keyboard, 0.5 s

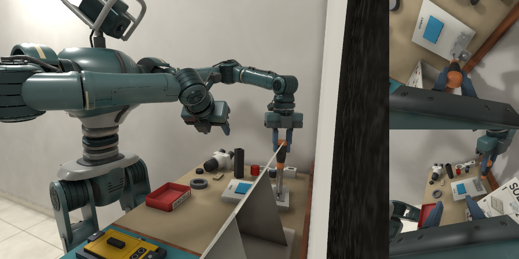R 58 124 650, 33 59 74, 91 -1 -41, 54. L 287 210 756, 0 100 0, 100 0 -10, 29. Base. Camera 418, 0 18 98, 100 2 0

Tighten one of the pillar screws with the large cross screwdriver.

L> f5 w2 e16 x27
